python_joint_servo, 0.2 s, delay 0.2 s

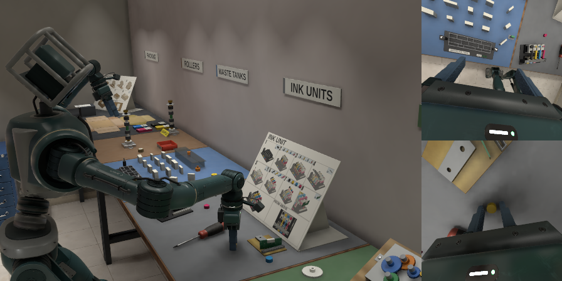R joints 71 56 -81 84 -99 83 57, 504 -355 15, 0 1 -100, -50 -86 -1, 34. L joints -1 85 47 121 109 -111 35, 316 387 319, 33 -16 -93, -2 -99 16, 110. Torso joints 368. Base. Camera -49 -1510 703, 38 89 -27, 92 -40 -4
right.servo_j([1.248, 0.978, -1.407, 1.458, -1.731, 1.443, 1.001])
right.gripper.move(0.034)
left.servo_j([-0.009, 1.482, 0.818, 2.111, 1.896, -1.933, 0.617])
left.gripper.move(0.110)
torso.move(0.368)
base.move(0.000, 0.000, 0.000)

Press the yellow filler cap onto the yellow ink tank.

right.gripper.move(0.009)
